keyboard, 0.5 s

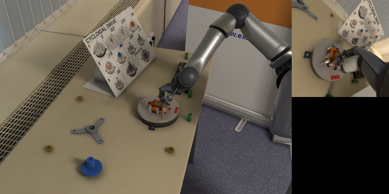R 79 814 1011, 0 100 0, -62 0 79, 3, tips 13 31 104, 20 51 105, 5 43 105, -8 35 50. Base. Camera 903, 0 61 79, 100 0 0

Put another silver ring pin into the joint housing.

> f9 x3 index -1 0 0
